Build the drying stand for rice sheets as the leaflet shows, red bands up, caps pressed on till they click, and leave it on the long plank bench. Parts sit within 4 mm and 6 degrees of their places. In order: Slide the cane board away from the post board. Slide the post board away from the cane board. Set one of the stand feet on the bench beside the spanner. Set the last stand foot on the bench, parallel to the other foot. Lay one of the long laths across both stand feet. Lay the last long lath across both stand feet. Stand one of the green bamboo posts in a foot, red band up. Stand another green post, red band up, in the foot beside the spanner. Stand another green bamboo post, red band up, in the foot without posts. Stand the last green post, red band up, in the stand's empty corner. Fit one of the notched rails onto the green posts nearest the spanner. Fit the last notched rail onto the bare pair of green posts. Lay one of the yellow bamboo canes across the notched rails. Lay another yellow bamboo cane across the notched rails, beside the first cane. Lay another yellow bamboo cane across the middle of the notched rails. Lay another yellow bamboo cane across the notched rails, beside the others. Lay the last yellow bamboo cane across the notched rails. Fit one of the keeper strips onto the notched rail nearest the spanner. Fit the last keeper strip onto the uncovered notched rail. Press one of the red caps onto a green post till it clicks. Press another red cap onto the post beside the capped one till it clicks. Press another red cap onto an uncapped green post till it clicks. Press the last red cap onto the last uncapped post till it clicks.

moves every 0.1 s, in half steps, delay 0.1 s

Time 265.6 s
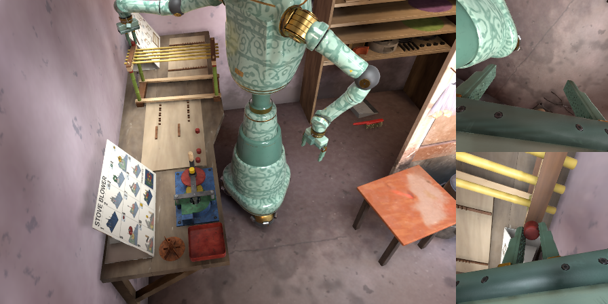C547 R355735681500600501417501445023e427682677 L586808530491600500555505417110e623689515

hold
hold
hold
hold
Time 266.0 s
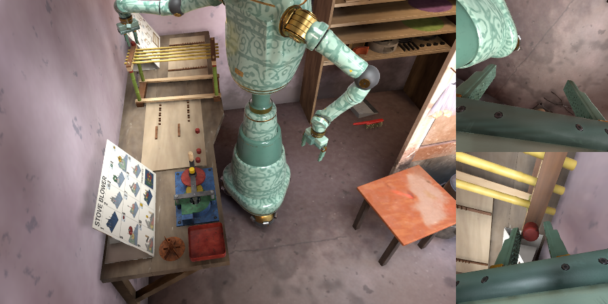C547 R355736681500600501417501445038e427683677 L586808530491600500555505417110e623689515

hold
R502476500
R503456495500496500500
R513458472502484500500
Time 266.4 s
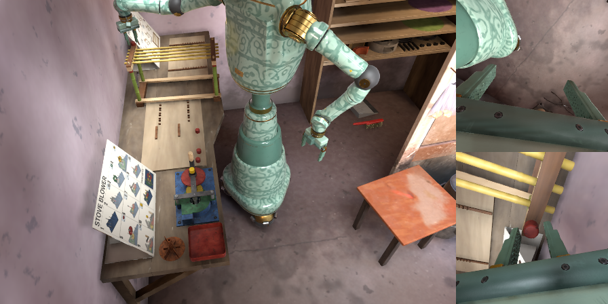C547 R355732681500600501417501444038e427682677 L586808530491600500555505417110e623689515

R525470446503474503500
R536486424503474503500
R544496410504476501500
R547504402506478501500e518526502
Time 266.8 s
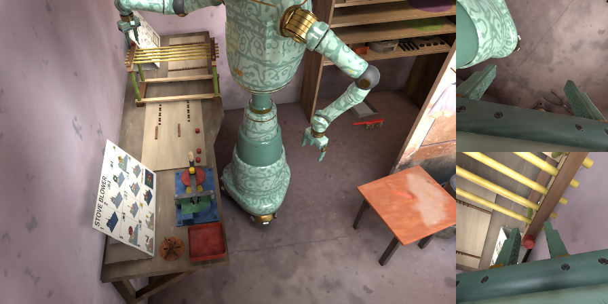C547 R361727668497600504428501431038e431685681 L586808530491600500555505417110e623689515

R550510401505482503500e515526495
R550514401503484503500e511522490
R547514402503486503500e504520484
R549516403503486503500e499522477
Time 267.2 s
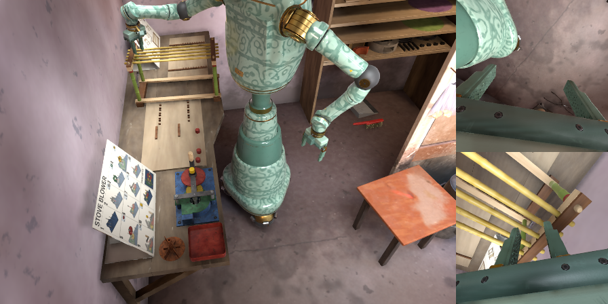C547 R372729646493599508438502421038e434690681 L586808530491600500555505417110e623689515

R549516403503486505500e498522473
R549518403503488505500e496522464
R549520405503488505500e493524457
R549520405503488505500e492522453
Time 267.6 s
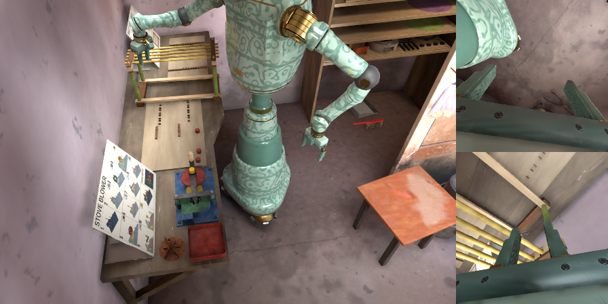C547 R382732625489599510446503416038e434695675 L586808530491600500555505417110e623689515

R551520405503488505500e488512454
R552522407503488505500e489512450
R552526409501490504500e497522442
R554526410501490504500
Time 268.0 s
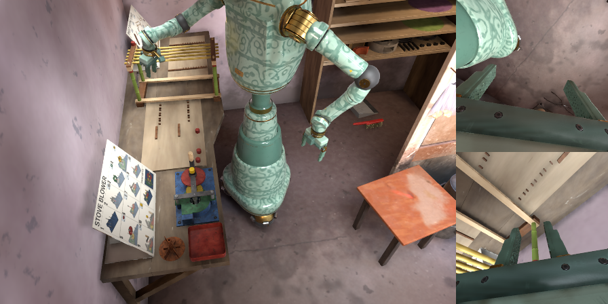C547 R394737604483598512454503411038e431699664 L586808530491600500555505417110e623689515

R556528410503488505500e496516436
R557530413503488505500
R559534415501488502500
R562538420500486502500
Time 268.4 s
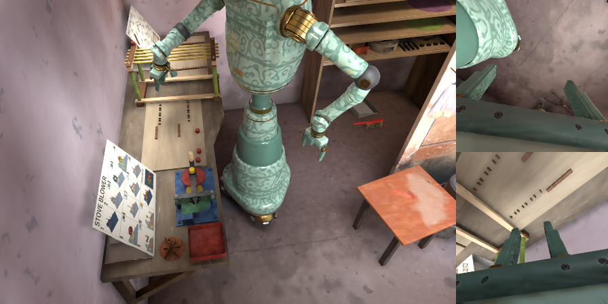C547 R406744584479597513462504408038e431703649 L586808530491600500555505417110e623689515

R564544427500486502500
R570552438500484502500e544536453
R575560450498482500500e551540467
R576568462496480493500e545532482
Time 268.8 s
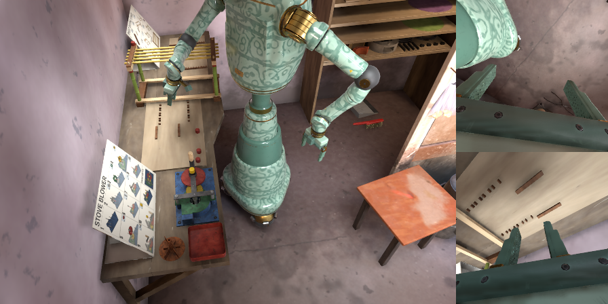C547 R421755569477597511472504404038e438710635 L586808530491600500555505417110e623689515

R577572471494478488500e534524496
R565572486494474482500
R553570502493472476500
R542566514493472476500
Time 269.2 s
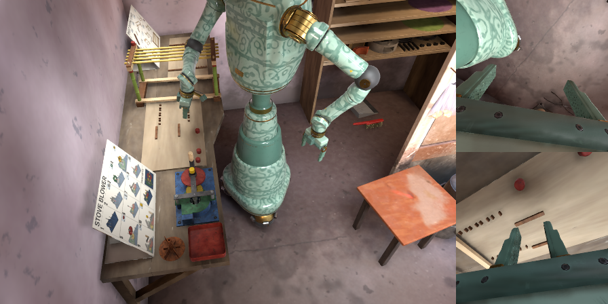C547 R437771564486599504491503400038e446716633 L586808530491600500555505417110e623689515

R537562519495472478500
R534556514497476485500
R527544508500482492500
R516524504
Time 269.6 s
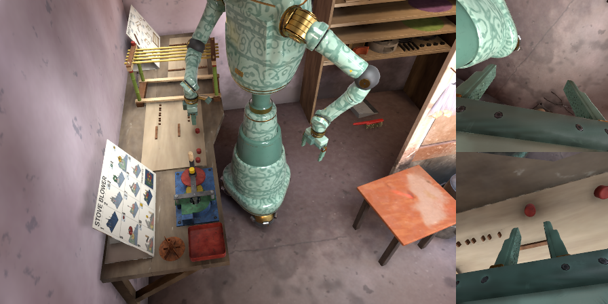C547 R445784566499600500510501401038e448718638 L586808530491600500555505417110e623689515

R504506501498498500500
hold
hold
R500522502500500500506
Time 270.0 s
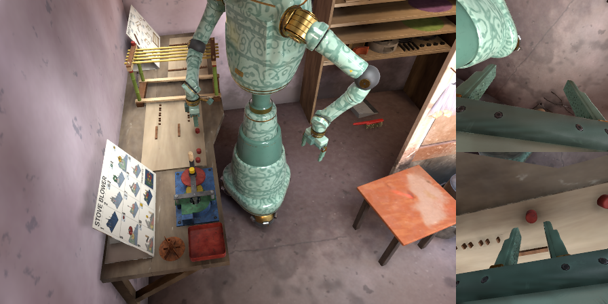C547 R446786567500600500513500401038e449718638 L586808530491600500555505417110e623689515

R498544501
R498548501
R500544502
R502540500
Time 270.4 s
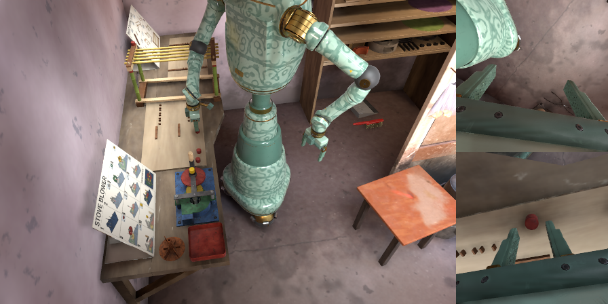C547 R446795567500600500513500401044e451719636 L586808530491600500555505417110e623689515

R502532500
R500518502
hold
R500500500
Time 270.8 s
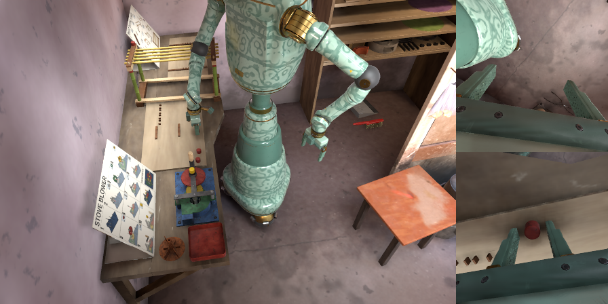C547 R446800567500600500513500401044e453720634 L586808530491600500555505417110e623689515

hold
R500498500500500498460
R500498500500500498460
R500500500500500500460
R500500500500500500490
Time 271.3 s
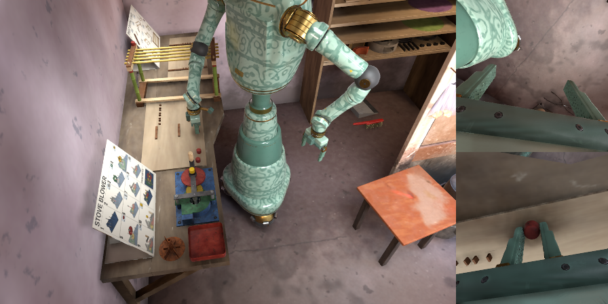C547 R446800567500600500513500401023e453720634 L586808530491600500555505417110e623689515

R500500500500500500490
R500500500500500500490
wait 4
R500478500
R498458501
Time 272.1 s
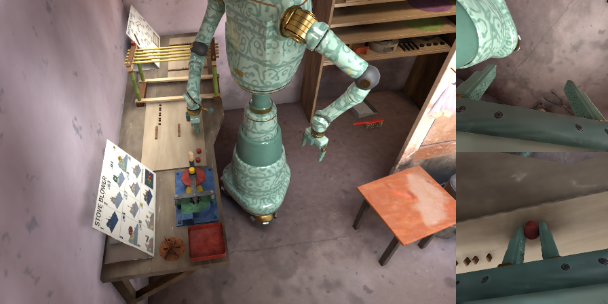C547 R446800567501600500513500401023e453720634 L586808530491600500555505417110e623689515

R485458511
R468462521500502500500
R447456533502504499500
R433450542e456472537
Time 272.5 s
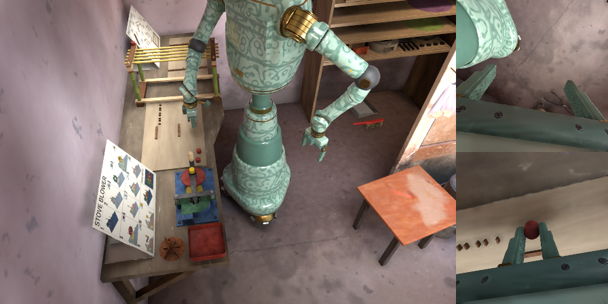C547 R441790570500600500512500401023e450718639 L586808530491600500555505417110e623689515

R427448549502502499500
R425448550502504499500
R425448550502504499500
R425446550502506499500
